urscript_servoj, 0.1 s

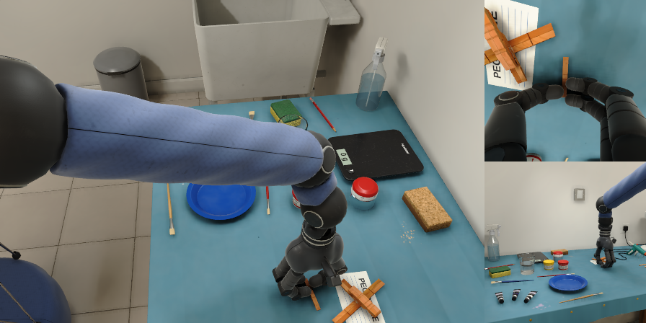R joints -17 115 -23 84 -51 27 -51, 506 -941 5, -1 0 -100, -81 59 0, 2, tips 0 -14 158, 15 10 160, -15 11 159. Torso joints 521. Camera 77 -1113 817, 55 44 -71, 62 -79 -1
servoj([-0.2920, 2.0090, -0.4024, 1.4728, -0.8894, 0.4712, -0.8915])
rq_move(252)
set_thumb([0.000, -0.014, 0.158])
set_index([0.015, 0.010, 0.160])
set_middle([-0.015, 0.011, 0.159])
set_torso([0.521])

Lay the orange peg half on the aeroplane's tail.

servoj([-0.2603, 2.0289, -0.4148, 1.4771, -0.9078, 0.4876, -0.8796])
rq_move(254)
set_thumb([0.000, -0.012, 0.157])
set_index([0.015, 0.009, 0.159])
set_middle([-0.015, 0.010, 0.159])
